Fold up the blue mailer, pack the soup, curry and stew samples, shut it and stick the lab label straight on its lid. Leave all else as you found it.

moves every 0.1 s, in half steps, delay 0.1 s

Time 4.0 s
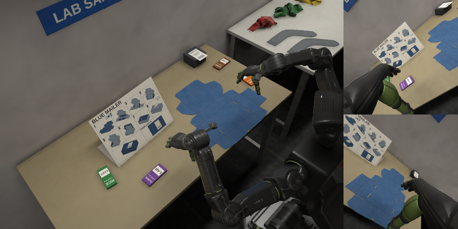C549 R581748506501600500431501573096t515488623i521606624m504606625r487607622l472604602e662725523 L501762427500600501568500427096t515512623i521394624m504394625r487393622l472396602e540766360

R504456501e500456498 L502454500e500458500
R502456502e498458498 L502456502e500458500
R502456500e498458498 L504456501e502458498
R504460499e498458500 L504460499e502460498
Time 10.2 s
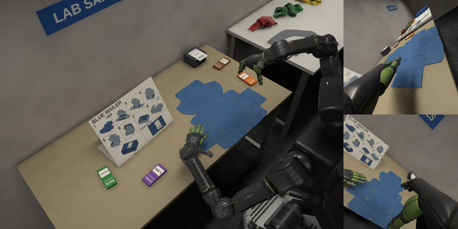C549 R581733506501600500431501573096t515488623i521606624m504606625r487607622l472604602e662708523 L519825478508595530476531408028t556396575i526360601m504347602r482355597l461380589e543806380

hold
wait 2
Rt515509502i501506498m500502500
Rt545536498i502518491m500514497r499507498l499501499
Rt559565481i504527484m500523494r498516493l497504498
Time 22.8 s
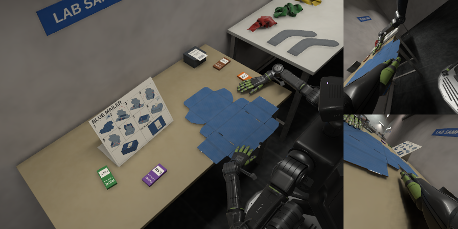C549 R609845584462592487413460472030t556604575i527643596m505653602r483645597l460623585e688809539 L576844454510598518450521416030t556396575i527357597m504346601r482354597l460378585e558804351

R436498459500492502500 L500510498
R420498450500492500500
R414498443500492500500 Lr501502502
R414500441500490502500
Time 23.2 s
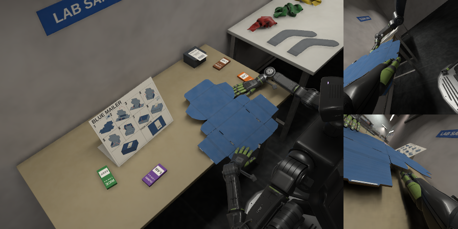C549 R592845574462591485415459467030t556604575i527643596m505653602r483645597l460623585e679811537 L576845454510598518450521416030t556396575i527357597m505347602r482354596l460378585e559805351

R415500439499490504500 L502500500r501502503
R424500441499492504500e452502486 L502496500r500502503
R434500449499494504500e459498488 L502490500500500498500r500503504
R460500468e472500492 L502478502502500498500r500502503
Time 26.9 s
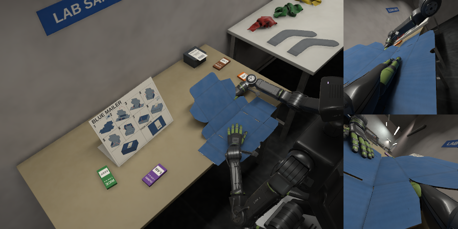C549 R566839554457587475425450457030t555604575i527643596m505653602r483645597l460623585e660809533 L575845492511593536485537408031t556396575i527356597m504345600r482354596l460377585e565828379

R503468440507482492500 Li500505505l501502503
R506478433508484488500 Li500506505m499512513
R512488430508486488500t502500499 Li500505504r501511511l501502502
R518498431510486488500t503500498 Li500504504m500513513r501510510
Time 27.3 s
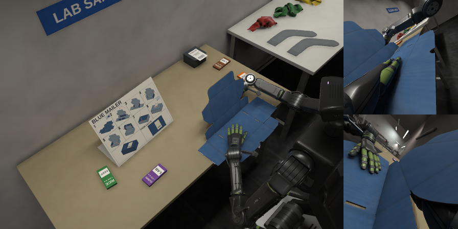C549 R567833540466591474427458446028t551606575i527643596m505653602r483645597l460623585e662811532 L575845491511593536485537409030t556396575i527357597m504345601r482354597l460377586e565829379

R525508435508490490500
R528518441507494492500t508498499 Lr501511511
R529528453t507498500e536522494 Li500505505r500512512
R525534466503498497500t507497500e534520495 Li500504505m499512512
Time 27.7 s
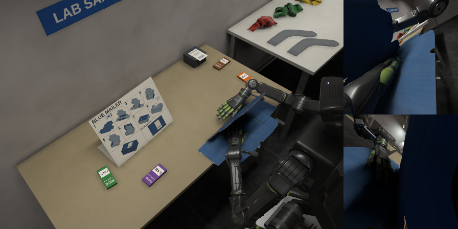C549 R572836528473593477428464441028t552606573i527643596m505653602r483645597l460623585e668815531 L575845491511593536485537408030t556396575i527357597m504346601r482354597l460378586e565829380

R520534477
R515536484t508496502 Lm500513512r501512512l501501501
R512536487t512494503 Li500504504r501513512
R510534488t515493504 Lm500513513
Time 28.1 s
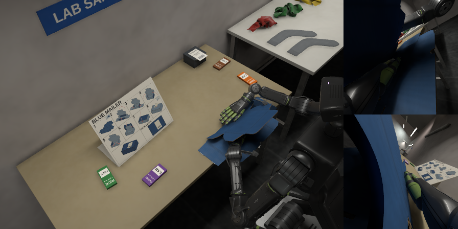C549 R575840525472593475428463442024t546609569i527643596m505653602r483645597l460623585e672818530 L575845491511593536485537408030t556396575i527357597m504346601r482355597l460378586e565829380

R508532490 Lm500513513
R507528492510498498500t515492506 Lm500514513
Rt517490506
Rt517489508
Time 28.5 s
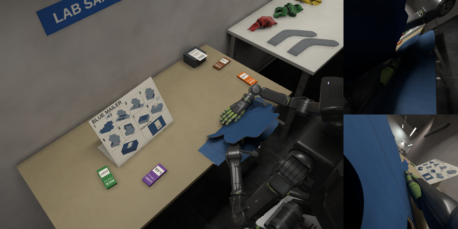C549 R575841525473593475427463442024t548610568i527643596m505653602r483645597l460623585e672819529 L575845492511593536485537408030t556396575i527357597m504346601r482355597l460378586e565829380

Rt518488509i500499501 Lm500514513r501513512
R509532492t518487509 Li500503503
R512538487t517487510i500500501 Lm500514514
R514546487t520485510i500501500 Lr501513513l500500501
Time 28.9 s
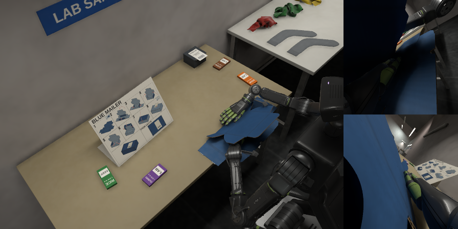C549 R575841524472592474427462443025t549608569i527643597m505653602r483645597l460623585e672819529 L576845491511593536485537409030t556396575i527357597m505346601r483355597l461378586e565829380

R515552486t520485511 Li499503504
R515552486t522484511
Rt521483512i500500499 Li499503503l500503503
Rt521482513i500499500 Lm499515514
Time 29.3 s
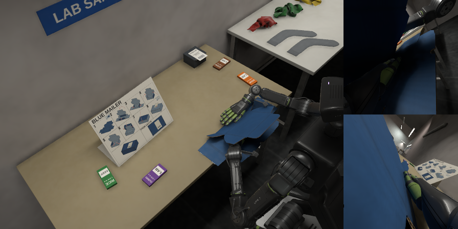C549 R576841524473592472427462444025t548609570i527644597m505653602r483645597l460623585e673819529 L576845491511593536485538409030t556396575i527357598m505346602r482355597l460378586e565829379

Rt523481513
Rt524480513 Ll500500499
Rt526479512i500501500
Rt527478512 Ll500499498
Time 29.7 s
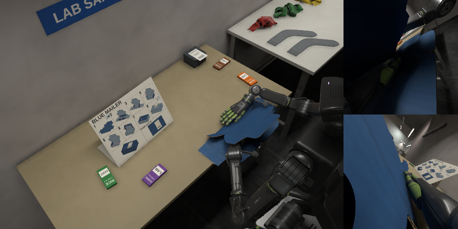C549 R576841524473592472427461444025t549609569i527644597m505653602r483645597l460623585e673819529 L576845491511593536485538409029t556396575i527358598m505347602r482355598l460378586e565829379

Rt528477512
Rt529477512 Ll500499500
Rt530476511
Rt529475513
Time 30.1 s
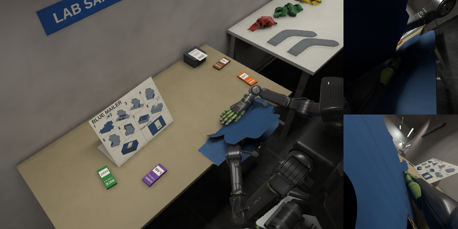C549 R576841524473592471426461445026t551608570i527644597m505653602r483645597l460623585e673819529 L576845491511592536485538409029t556396575i527358597m505347602r483355598l460376584e565829379

Rt528476513
Rt528475513 Li499502503l500499499
hold
Rt528475512
Li499502502m498515513
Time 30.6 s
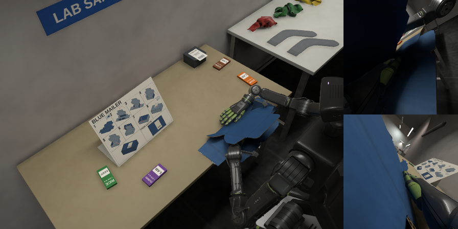C549 R575841524473592471426461446026t552608569i527644597m505653602r483645597l460623585e673819529 L576845491511592536485538409030t556396575i527357598m505346602r483355597l460376584e565829379

Rt529475511 Li499501502r500514512
Rt529473513
Rt529473513 Lm498515514
Rt528472514 Lm498516514
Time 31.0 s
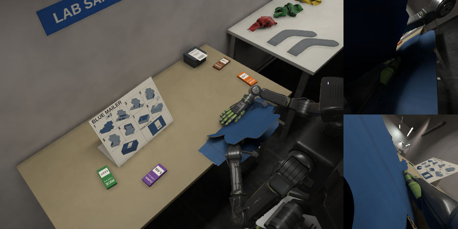C549 R575842524473592471425461446026t553608569i527644597m505653602r483645597l460623585e673819529 L576845491511592536484538409030t556396575i527357597m505347602r483355597l460376584e565829379

Li500501501m498516515
hold
Li500501500
Lm498515514
Rt527473515 Li499501501r499513513
Li499502502
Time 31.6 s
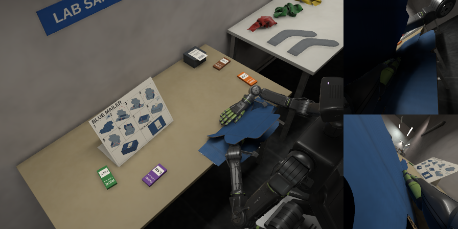C549 R575842524473592471425461446026t554608568i527644597m505653602r483645597l460623585e673819529 L576845491511592536484538409030t556396575i527357597m505347602r483356597l460376584e565829379

Rt526474515 Lr499514514
Rt525475514 Lm497516515r499514513
Rt524476514 Li500502502
Rt523476515
Rt524476515 Li500501502
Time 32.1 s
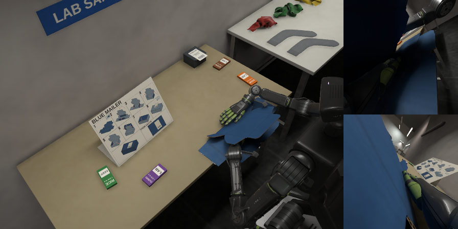C549 R575841524473592471425461446027t553607570i527644597m505653602r483645597l460623585e673819529 L576845491511592536484538409029t556396575i526357597m504347602r483355598l460376584e565829379

Rt523476515
Rt522477515
hold
Rt521477516 Li501501501
Li501500500m498515514
Rt521478516 Lr499513512
Rt521478516
